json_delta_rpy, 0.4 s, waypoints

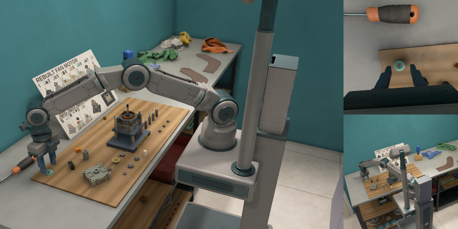R 599 409 41, -1 0 -100, -3 -100 0, 44. Base. Camera -165 1176 827, 30 -82 -49, -93 -36 2

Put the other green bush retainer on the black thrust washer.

{"arm": {"position": {"x": 1.0, "y": 3.6, "z": -17.3}}}
